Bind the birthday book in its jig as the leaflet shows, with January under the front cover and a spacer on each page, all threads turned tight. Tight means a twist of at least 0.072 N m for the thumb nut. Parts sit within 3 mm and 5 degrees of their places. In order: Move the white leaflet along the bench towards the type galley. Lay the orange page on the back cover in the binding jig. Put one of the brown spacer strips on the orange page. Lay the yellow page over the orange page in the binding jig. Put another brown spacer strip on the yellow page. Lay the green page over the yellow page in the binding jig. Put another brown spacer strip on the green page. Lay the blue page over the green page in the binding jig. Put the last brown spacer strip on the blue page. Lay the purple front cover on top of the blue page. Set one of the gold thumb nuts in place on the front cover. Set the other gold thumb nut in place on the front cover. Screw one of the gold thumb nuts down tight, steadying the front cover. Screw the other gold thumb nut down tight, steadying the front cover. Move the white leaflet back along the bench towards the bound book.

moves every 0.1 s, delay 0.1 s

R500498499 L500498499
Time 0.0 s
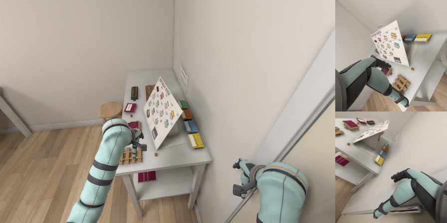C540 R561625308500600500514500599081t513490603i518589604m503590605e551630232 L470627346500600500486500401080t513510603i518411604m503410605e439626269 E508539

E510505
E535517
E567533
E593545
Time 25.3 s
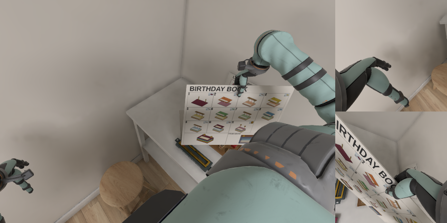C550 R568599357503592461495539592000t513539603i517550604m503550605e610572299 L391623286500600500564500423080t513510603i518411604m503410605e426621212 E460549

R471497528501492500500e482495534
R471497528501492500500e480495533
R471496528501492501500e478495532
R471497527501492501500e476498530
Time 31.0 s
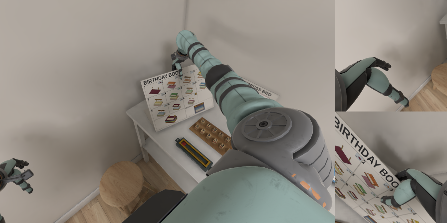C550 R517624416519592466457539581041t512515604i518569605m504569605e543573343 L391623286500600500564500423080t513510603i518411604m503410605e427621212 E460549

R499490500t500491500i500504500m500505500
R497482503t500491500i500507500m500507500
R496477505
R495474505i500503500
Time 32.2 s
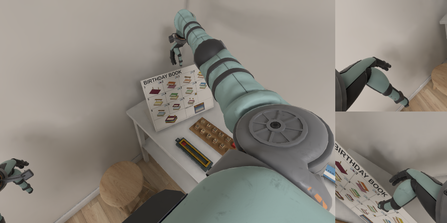C550 R515607421519592466457539581056t512505604i518574605m504574605e532555346 L391623286500600500564500423080t513510603i518411604m503410605e427621211 E460549

R499496493503502502500t500498500i500501500m500502500
R504491488507504503500t500493500i500507500m500507500e545551493
R511488483509506504500t501487500i500512500m500513500e545545489
R514486475510511505500t501486499m500514500e548537484
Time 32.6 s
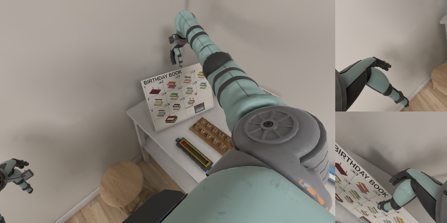C550 R516605418515595471459532585064t512501604i518578605m504577605e547571343 L391623285500600500564500423080t513510603i518411604m503410605e427621211 E460549

R514486465511516505500i500507500e553533479
R515493454512523504500t500496499i500504499
R514503446512528503500
R512508446512528502500
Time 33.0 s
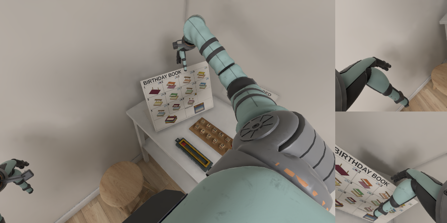C550 R521602403503599487484513598081t513490603i518588605m504589605e571585331 L391623286500600500564500423080t513510603i518411604m503410605e427622211 E460549

R511508453511526501500e526518475
R508506465506520500500
R504504478501513500500
R502502489
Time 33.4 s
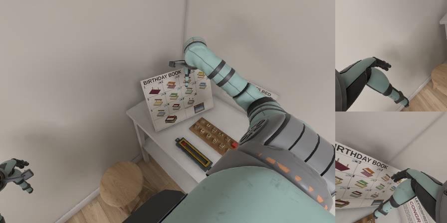C550 R525606386500600501518499598081t513490603i518589604m504589605e578591324 L391623286500600500564500423080t513510603i518411604m503410605e426621212 E460549

R501499495499502499500
hold
hold
hold
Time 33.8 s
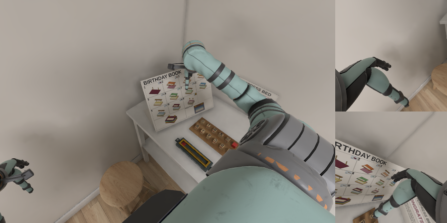C550 R525606384500600500521500598081t513490603i518589604m504589605e578591324 L391623286500600500564500423080t513510603i518411604m503410605e427621212 E460549

hold
R500499499 B498499497
B490497487
R501498498 B479493473
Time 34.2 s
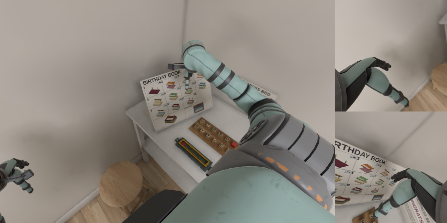C550 R526607384501600499521500598081t513490603i518589604m504589605e580591323 L392624285501600500564499423080t513510603i518411604m503410605e428621211 E460549

B469490459
B460488448
B452486438
B448484432
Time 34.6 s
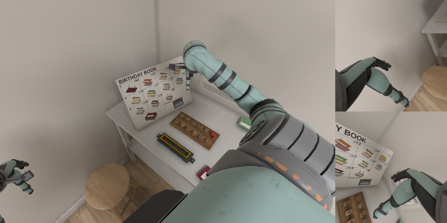C550 R526607383500600500521500598081t513490603i518589604m504589605e580590322 L392623285500600500564500423080t513510603i518411604m503410605e428622210 E460549

B446484429
B445484429
B447485431
B452486437
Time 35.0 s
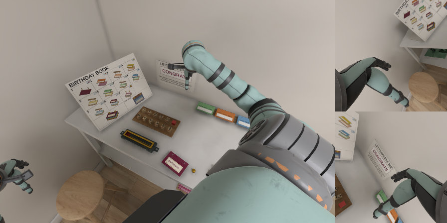C550 R525607384500600500521500598081t513490603i518589604m504589605e577591324 L391623285500600500564500423080t513510603i518411604m503410605e426621211 E460549

B459488445
B467490456
B477492470
B488496484
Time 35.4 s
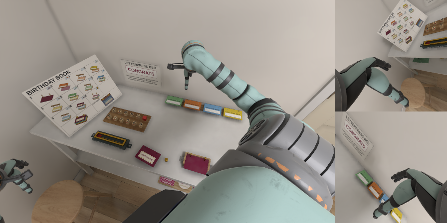C550 R524606385500600500521500598081t513490603i518589604m504589605e576591325 L390622286500600500564500423080t513510603i518411604m503410605e424622213 E460549

hold
hold
hold
hold
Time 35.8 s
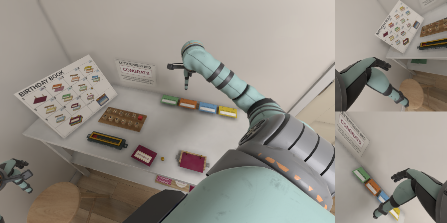C550 R525607384501600500521500598081t513490603i518589604m504589605e579591324 L391623286500600500564499423080t513510603i518411604m503410605e428621211 E460549

hold
hold
hold
hold
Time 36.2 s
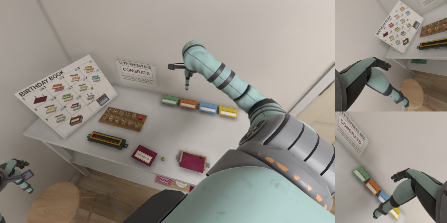C550 R525606384500600500521500598081t513490603i518589604m504589605e578591324 L391623286500600500564500423080t513510603i518411604m503410605e426622212 E460549

hold
hold
R500500498e503498501 L500500499e490499494
R501504498e508494503 L501504498e475500486
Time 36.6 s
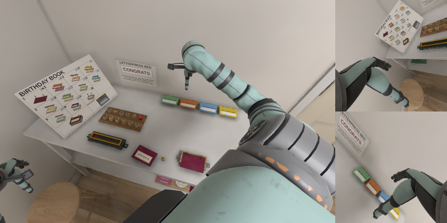C550 R525607384500600500521500598081t513490603i518589604m504589605e579590324 L391623286500600500564500423080t513510603i518411604m503410605e425621210 E460549

R501508498e511493505 L501509497e479506489
R500511498e511493506 L500513498e492513497
R499512499e511490507 L500513499e498516502
R500510499e511485507 L499510499e500514502
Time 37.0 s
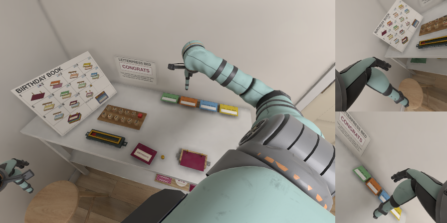C550 R526607384501600500521500598081t513490603i518589604m504589605e584581326 L392623285500600500564500423080t513510603i518411604m503410605e420620207 E460549

R500504499e510479506 L499505499e500509502
Re508478504
hold
hold
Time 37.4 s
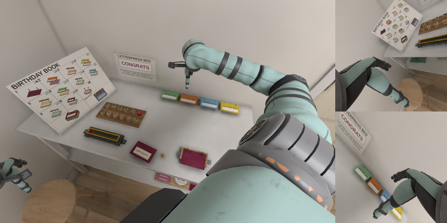C550 R526606383500600500521500598081t513490603i518589604m504589605e588571327 L392622284500600500564500423080t513510603i518411604m503410605e420620207 E460549

hold
R500499499
R500501501 L502500500500501500500
R501507505 L508502503500505500500
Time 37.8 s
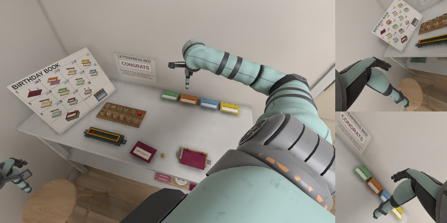C550 R526606384500600500521500598081t513490603i518589604m504589605e588571327 L392623285500600500563500423080t513510603i518411604m503410605e421620207 E460549

R503516511500501500500 L515505508500510500500
R507528519 L524507513500516500500
R509536525501501500500 L533509517501522500500
R510541529501502500500 L541511521501527500500
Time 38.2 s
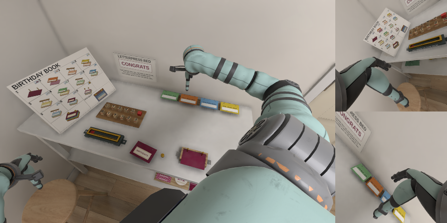C550 R529618392500600499523501597081t513490603i518589604m504589605e585578326 L403626291499600500544500410080t513510603i518411604m503410605e420620207 E460549

R510544530501502500500 L546513524500530499500
R510544531501502500500 L548514526500532499500
R511544531501502500500 L550514526501533499500
R511544530501502500500 L550514526501532499500
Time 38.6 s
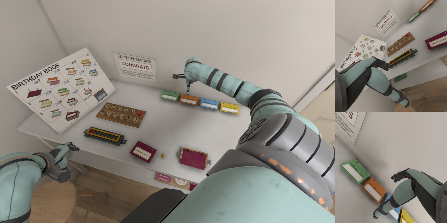C550 R534638406500600499526501597081t513490603i518589604m504589605e577586327 L424633302499600500498500400080t513510603i518411604m503410605e419618212 E460549

R509543527 L550514526500532499500e492487526
R507539519502501500500 L550513526500533499500e489482531
R504534511 L549513526501533499500e486476536
R502526505501501500500 L549513526501533499500e486468543
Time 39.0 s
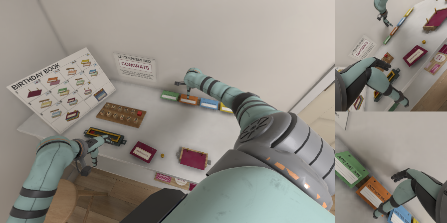C550 R537657415500600499527501596081t513490603i518589604m504589605e565592329 L446640314499600499450499413080t513510603i518411604m503410605e415610226 E460549

R501515501 L548514525500532499500e502471546
R501506499 L547513525500531499500e524478546
L546512524501529499500
L541509520501526499500e538478540
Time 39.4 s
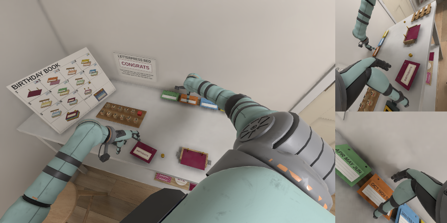C551 R537662416500600500528500596081t513490603i518589604m504589605e562593329 L466646325500600499417499445080t513510603i518411604m503410605e423600245 E460549

L532507515501521499500e532475534
R499497498 L521504510501514500500e524478525
L512502505501508500500e517485516
hold
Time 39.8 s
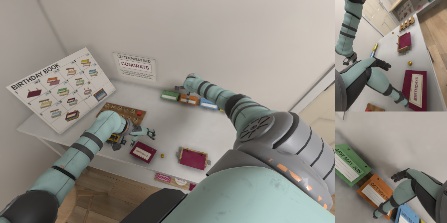C551 R537661415500600500528500596081t513490603i518589604m504589605e562593329 L477649330500600500406500466080t513510603i518411604m503410605e434591256 E460549

L500498499
hold
hold
hold
hold
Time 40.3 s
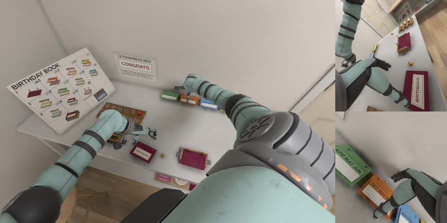C550 R537661416500600500528500596081t513490603i518589604m504589605e562593329 L477649331500600500406500466080t513510603i518411604m503410605e434591257 E460549

R500498499 L501497497
hold
R501497498 L500497497
hold
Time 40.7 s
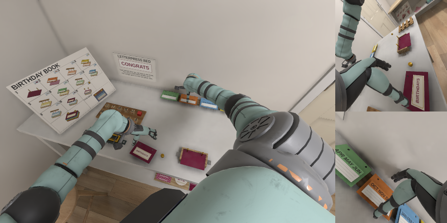C551 R537661416500600500528500596081t513490603i518589604m504589605e562593329 L477649330500600500406500466080t513510603i518411604m503410605e434591256 E460549

hold
R500499499
R499504498
R499510497
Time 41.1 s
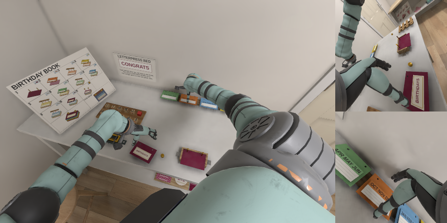C551 R537663416500600500528500596081t513490603i518589604m504589605e561593329 L477649330500600500406500466080t513510603i518411604m503410605e433591256 E460549

R499512498
R500511498
R500509497
R500506498
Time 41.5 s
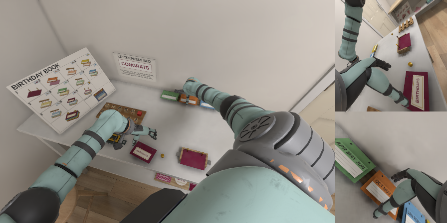C551 R537668415500600499528500596081t513490603i518589604m504589605e558595329 L477649330500600500406500466080t513510603i518411604m503410605e433591256 E460549

R500502499
hold
hold
Rt500502501i500494501m500496500
Rt500508501i500491501m500491500
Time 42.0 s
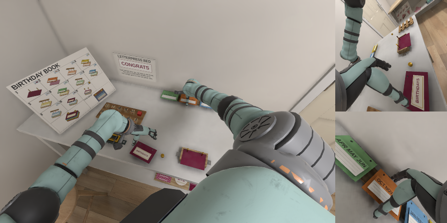C551 R537669415500600500528500596081t513490603i518589604m504589605e556595329 L477649330500600500406500466080t513510603i518411604m503410605e433591256 E460549

Rt500512501m500488500
R500498498t500511501i500494500m500494500
Rt500506501i500496500m500495500
Rt500500501i500496501m500499501
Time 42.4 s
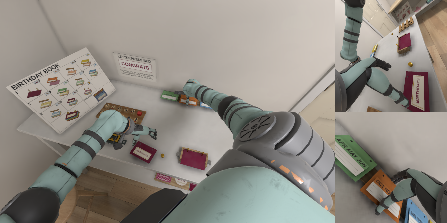C550 R537669415500600500528500596072t513496605i518580605m504581605e556595329 L477649330500600500406500466080t513510603i518411604m503410605e433591256 E460549

hold
R500495498i500497501m500499500
R500492498t500505501i500497500m500497500
R500487498
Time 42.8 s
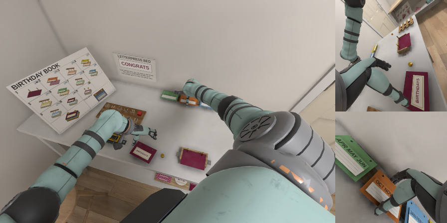C551 R537669415500600500528500596073t513494605i518579606m504580605e557595329 L477649330500600500406500466080t513510603i518411604m503410605e433591256 E460549

R500482498m500498500
R500480498t500504501
R500481498
R500487499
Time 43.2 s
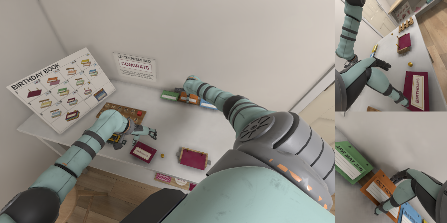C551 R537662415500600500528500596072t513494605i518579605m504579605e562593329 L477649330500600500406500466080t513510603i518411604m503410605e433591256 E460549

hold
hold
R500488496499500499500
R500478490497500497500
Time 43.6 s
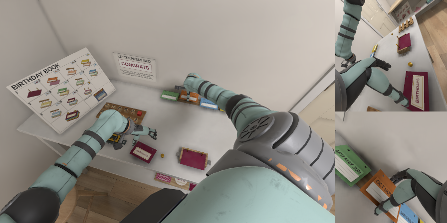C551 R537660415500600499528500596072t513494605i518579605m504579605e564593329 L477649330500600500406500466080t513510603i518411604m503410605e433591256 E460549

R499479472e526495493
R498485453499500499500
R498492441
R498497437
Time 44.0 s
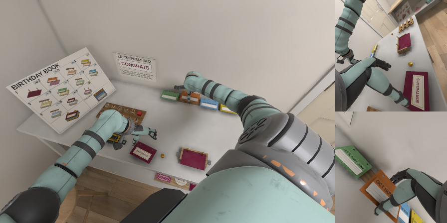C551 R537653401503600497528502596072t513494605i518579605m504579605e578592322 L477649330500600500406500466080t513510603i518411604m503410605e433591256 E460549

R498499436499501500500
R498499435
R497499435 L499499499
R497500435e519505474
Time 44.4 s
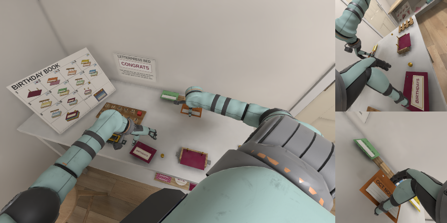C550 R536653374503600498529501596072t513494605i518579605m504579605e590595309 L477649330500600500406500466080t513510603i518411604m503410605e433591257 E460549

R498500435e516506473
R498499435e513509471
R498499435e510512468
R498500436e507514465
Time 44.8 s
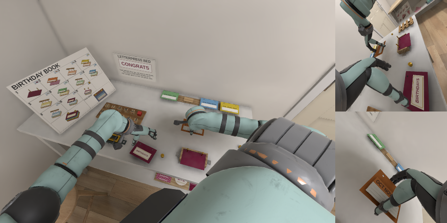C550 R534652346503600497529502596072t513494605i518579605m504579605e596598296 L477649330500600500406500466080t513510603i518411604m503410605e433591257 E460549

R497500438499501500500e504513464
R497502444e502511467
R498507460e501507477
R500511477e500504488
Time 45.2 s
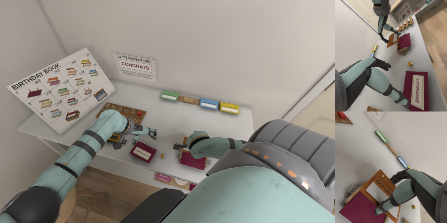C550 R533653324503600497529502596072t513494605i518579605m504579605e598602285 L477649331500600500406500466080t513510603i518411604m503410605e434591257 E460549

R500507490e500501496
Re499500500
hold
hold
